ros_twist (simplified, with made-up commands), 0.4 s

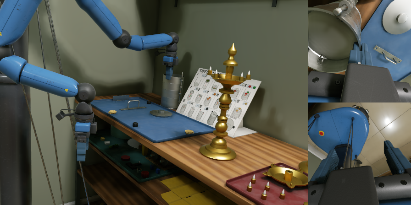R 190 -216 839, 0 0 -100, 0 -100 0, 94. L 602 461 1033, 0 0 -100, -63 -78 0, 4. Base. Camera 299 -1285 1308, 13 96 -24, 99 -11 8

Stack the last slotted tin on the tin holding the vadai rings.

right_twist: {linear: {x: 0.000, y: 0.000, z: 0.000}, angular: {x: 0.00, y: 0.00, z: 0.00}}
right_gripper: {position: 0.094}
left_twist: {linear: {x: 0.000, y: 0.000, z: -0.002}, angular: {x: 0.00, y: 0.00, z: 0.00}}
left_gripper: {position: 0.016}
cmd_vel: {linear: {x: 0.000, y: 0.000}, angular: {z: 0.000}}
